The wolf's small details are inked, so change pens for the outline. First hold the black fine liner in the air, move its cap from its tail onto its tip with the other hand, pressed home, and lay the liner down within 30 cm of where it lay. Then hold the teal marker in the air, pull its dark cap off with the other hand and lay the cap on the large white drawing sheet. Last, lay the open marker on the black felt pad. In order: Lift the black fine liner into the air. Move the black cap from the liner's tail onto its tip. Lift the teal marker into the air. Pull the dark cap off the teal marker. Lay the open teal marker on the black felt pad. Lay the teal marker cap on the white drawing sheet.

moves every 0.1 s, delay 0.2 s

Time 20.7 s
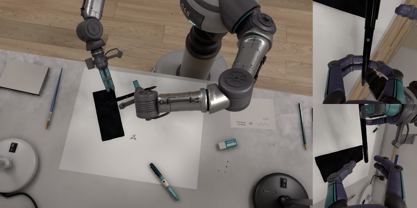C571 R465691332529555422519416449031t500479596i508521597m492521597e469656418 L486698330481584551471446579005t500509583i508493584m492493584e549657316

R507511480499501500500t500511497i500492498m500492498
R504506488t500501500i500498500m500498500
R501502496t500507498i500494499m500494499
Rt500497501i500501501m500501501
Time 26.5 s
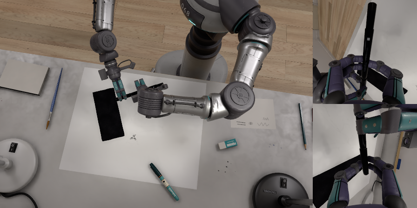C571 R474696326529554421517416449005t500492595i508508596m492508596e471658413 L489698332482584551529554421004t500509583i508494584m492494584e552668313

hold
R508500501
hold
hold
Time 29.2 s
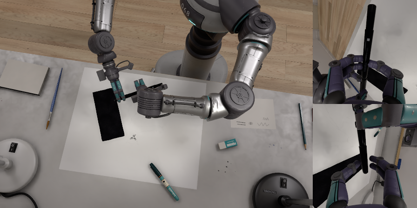C571 R473696325530554422517416449016t500486595i508513597m492514596e471659412 L488698332482584551529554421005t500510584i508493585m492493585e551668313

Lm500506496
R499498503t500497500i500502500m500502500
R494488518501502498500t500494500i500506500m500506500
R489478534503504493500t500493500i500507500m500507500 L501500500498500500500
R492480534507510483500 L507505498491500497500
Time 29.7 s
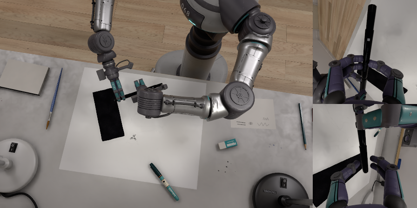C571 R472695327530554422517416448019t500485595i508515597m492515597e471658412 L488698331482584551529554421005t500510584i508493585m492493585e551668313

R498489526512516474500 L514511495483500494500
R502495520514519470500 L518515492479500493500
R503497518514520469500 L518515492478500493500
R503498517515520469500 L517515493477500492500e505496499
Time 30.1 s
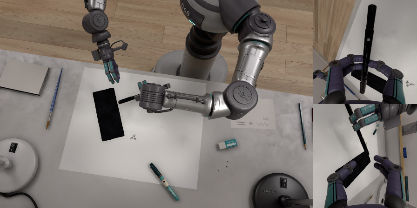C571 R470689340532556423477426437031t500479596i508521597m492521597e468648425 L493702329488594533532535412005t500510584i508493585m492493585e554666312

R503498516515520470500 L515516493478500492500
R503498517515520470500 L509518494484500494500
R503497517516520470500 L503519495490500497500
R502497517516521470500 L499519497
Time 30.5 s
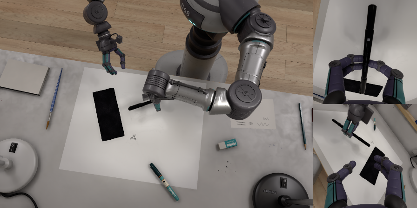C571 R471688348535557426432461438031t500479596i508521597m492521597e469643429 L499709326498600504534504406005t500510584i508493585m492493585e554665312

R503498517516521471500 L497517498
R503498517517521471500 L498512499
R503498515516519473500 L499509500
R502498509510512483500
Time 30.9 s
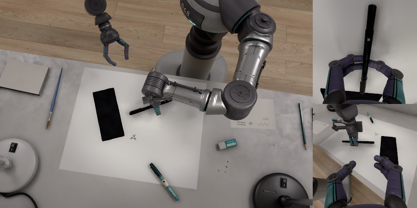C571 R472687354538558428410504456031t500479596i508521597m492521597e471639432 L499716325499600500534500406005t500510584i508493585m492493585e553667312

L500501500
hold
R500500500
Li500506497m500506497
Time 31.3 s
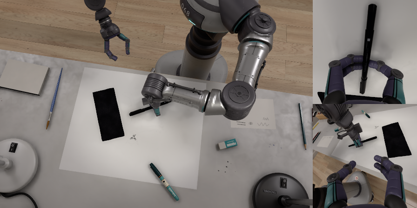C571 R473686357540559430408527471031t500479596i508521597m492521597e473636434 L499718325499600500534500406005t500510584i508493585m492493585e553667312

Lt500496497i500503498m500503498
L500499500t500502500i500496500m500496500
Lt500507500i500491500m500491500
L500498500t500507501i500491500m500491500
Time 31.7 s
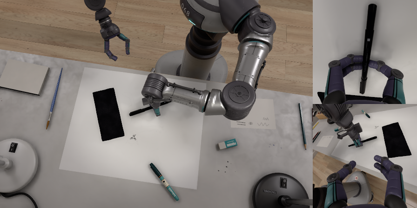C571 R473686357540559430408527471031t500479596i508521597m492521597e473636434 L499718324499600500534500406007t500510584i508492585m492492585e553667312

Lt500506500i500492500
R501500499500501499500 L500496501t500502500i500496500
R507499493503504494500 L500484501i500499500
R513499487507508488500 L501473498499498499500e503492500
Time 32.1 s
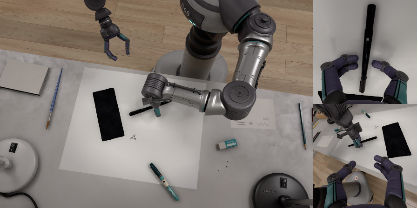C571 R473686357540559429408527471031t500479596i508521597m492521597e473636434 L499717324499600500534500406022t500517584i508484585m492484585e553667312

R516499483509510486500 L503472486498487499500
R516499483509511486500 L504477474496474500500
R516498483509511486500 L504485465494466501500
R516498483509511486500 L505493461493462501500
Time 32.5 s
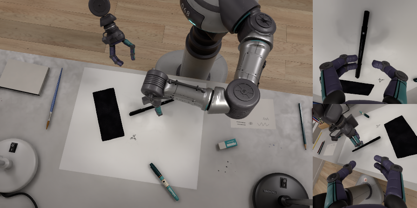C571 R478686351541559431412544485031t500479596i508521597m492521597e475635429 L499707321500600498546498411022t500517584i508484585m492483585e554664312

R516498483509510486500 L505498459493460502500
R516499483509510486500 L505498459493460503500e502503499
R515499483509511486500 L506498459492461504500
R515499483509511487500 L506499459492461505500
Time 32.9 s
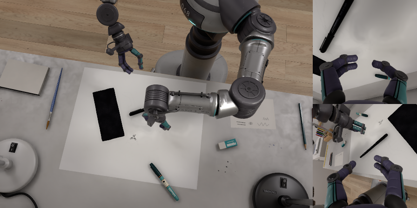C571 R486686343543560432424564508031t500479596i508521597m492521597e482633419 L501704302502599487590493457022t500517584i508484585m492483585e556662312

R516498483509511487500 L505498459492461507500
R516498483509511486500 L505497460492462508500
R516498483509510486500 L505497460491462508500
R515499483509510487500 L505499461491463509500
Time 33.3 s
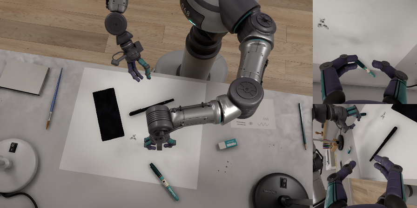C571 R493685336545560433441576529031t500479596i508521597m492521597e487633411 L504703284503597477599500513022t500517584i508484585m492483585e555662312

R515499483509511487500 L504506464492466509500
R515499484509510488500 L504511469493471508500
R510499490506506492500 L503509481496483505500
hold
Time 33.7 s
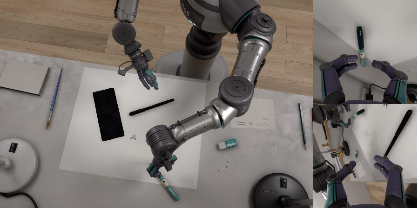C571 R499685329546560435462580547031t500479596i508521597m492521597e493635405 L506705268506594468580515559022t500517584i508484585m492483585e549664314

hold
L500499501500500500500
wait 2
L501514495501502500500
L502526490501504501500
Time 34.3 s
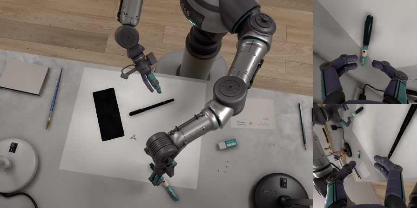C571 R500685328547560435465580549031t500479596i508521597m492521597e494635404 L506706267506594467576517563022t500517584i508484585m492483585e548665315

L502526490
L501518493
L500510497
hold
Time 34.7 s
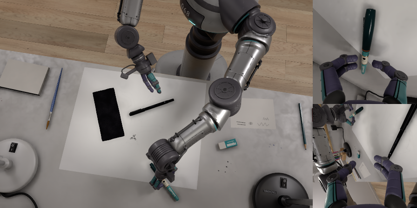C571 R500685328547560435465580549031t500479596i508521597m492521597e494635404 L507714264504595468578517560022t500517584i508484585m492483585e546670316

hold
Lt500499501i500501500m500501500
Lt500496501i500504500m500504500
Lt500495501i500505500m500505500
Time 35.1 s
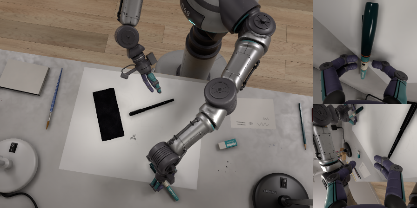C571 R500685328547560435465580549031t500479596i508521597m492521597e494635404 L507717263504594467578518560022t500516583i508484585m492483585e544672316

Li500505500m500505500
Li500505500m500505500
Lt500498500i500505500m500505500
Lt500498500i500505500m500505500
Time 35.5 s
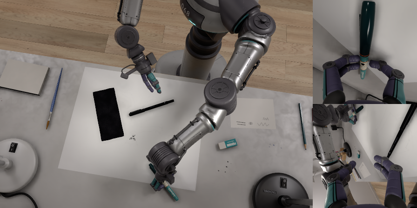C571 R500685328547560435465580549031t500479596i508521597m492521597e494635404 L507717263504594468578518560012t500512584i508488585m492488585e544672316

Lt500502500i500500499m500505500
Lt500499499i500503499m500502499
Lt500495497i500506497m500505497
L500500500t500491495i500509496m500507496
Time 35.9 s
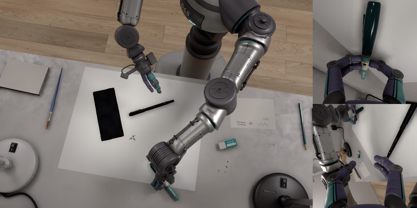C571 R500685328547560435465580549031t500479596i508521597m492521597e494635404 L507717263504594467578518560009t500511584i508491585m492492585e544672316

Lt500490494i500508495m500507495
hold
L500499500i500508496m500508496
hold
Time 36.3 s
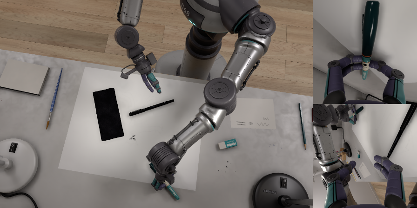C571 R500685328547560435465580549031t500479596i508521597m492521597e494635404 L507717263504594467578518560007t500511584i508492585m492492585e544672317

hold
R500501500 L500491504
R501503499 L499479509501501500500e515489493
R501504498 L498474516504507502500e521485490
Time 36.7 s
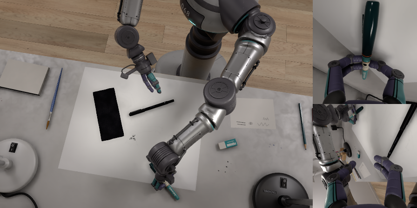C571 R500685328547560435465580549031t500479596i508521597m492521597e494635404 L507717263504594467578518560007t500511584i508493585m492493585e543672317

R501504498 L497475523508516504500e527484490
R502504499 L497482527512523507500e527490490
R502504499 L496489529513529509500e527497492
R501504498 L496494529513531512500e526502493
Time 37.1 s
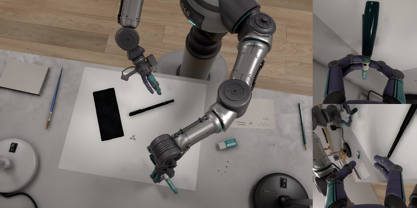C571 R500686327547560435465580549031t500479596i508521597m492521597e494637403 L505707271495597475586516548007t500511584i508493585m492493585e555665312

R501503498 L496494530511532514500e526506494
R502503498 L496495530509531516500
R502503498 L496495529508531518500
R502504498 L496495529506530520500
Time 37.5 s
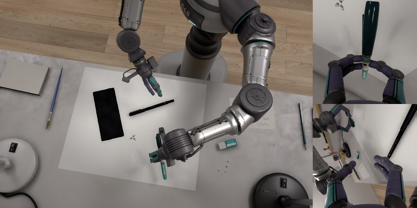C571 R501688326547560435465580549031t500479596i508521597m492521597e494637402 L503704282475597497596525515007t500511584i508493585m492493585e563666310

R502503497 L496495529504529521500
R503503497e497504499 L496495529502527523500
R502503497e495505500 L495495529501526525500
R502502497 L495496530500525527500
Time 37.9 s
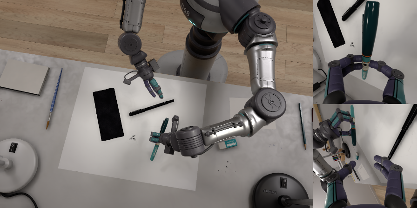C571 R502690325547560435465580549031t500479596i508521597m492521597e494639401 L501702296450583525579555474007t500511584i508493585m492493585e574671308

R502502497 L496496529498523528500
R502502498 L498496521498515521500
R501501500 L499498509
hold
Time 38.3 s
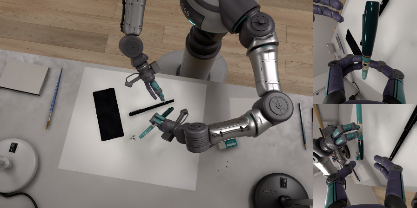C571 R503691324547560435465580549031t500479596i508521597m492521597e493640400 L499700308435563543544577454007t500511584i508493585m492493585e579675309

L500500500500501500500
L500500500
L500500500500500500500
Ri500499500
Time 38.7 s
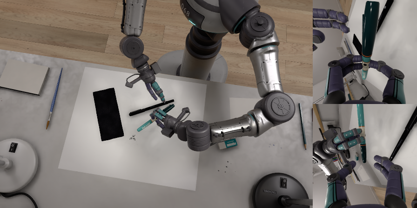C571 R503691324547560435465580549031t500479596i508521597m492521597e493641400 L499699310433558546535580451007t500511584i508493585m492493585e580676309

R505504495t500503500i500496500m500496500
R510509488501501499500t500504500i500495500m500495500e502513490
R513513483501501498500e502519487
R513514483501500498500i500498500m500498500e504521486
